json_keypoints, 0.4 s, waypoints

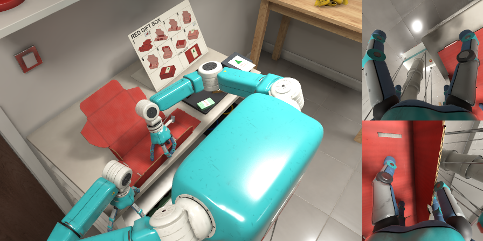R 333 -13 916, -42 -2 -91, -69 66 30, 71, tips 0 -72 123, 7 0 122, 0 12 124, -74 0 123. L 294 264 909, -3 10 -99, 97 23 0, 126, tips 0 84 116, 84 0 116, 0 -84 116, -84 0 116. Base. Camera -148 447 1901, 43 -48 -76, -76 -65 -2
{"right": {"points": [383.9, -10.4, 1024.5, 364.7, -43.0, 901.8, 302.1, 17.3, 929.5], "thumb": [0.0, -72.3, 123.2], "index": [6.9, 0.0, 121.9], "middle": [0.0, 12.3, 123.6], "ring": [-73.8, 0.0, 123.2]}, "left": {"points": [297.7, 251.1, 1028.0, 365.2, 280.7, 908.4, 223.1, 246.6, 909.0], "thumb": [0.0, 84.5, 115.9], "index": [84.3, 0.0, 116.0], "middle": [0.0, -84.4, 115.9], "ring": [-84.4, 0.0, 115.9]}, "base": [0.0, 0.0, 0.000]}

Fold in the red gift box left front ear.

{"right": {"points": [386.0, -11.0, 1014.8, 362.4, -44.1, 893.2, 301.1, 15.7, 922.5], "thumb": [0.0, -71.5, 123.6], "index": [1.1, 0.0, 119.1], "middle": [0.0, 12.0, 123.5], "ring": [-64.5, 0.0, 127.0]}, "left": {"points": [351.4, 239.7, 1031.2, 419.8, 266.8, 911.6, 276.6, 238.1, 912.3], "thumb": [0.0, 83.9, 115.5], "index": [85.4, 0.0, 115.7], "middle": [0.0, -84.5, 116.3], "ring": [-84.5, 0.0, 116.3]}}
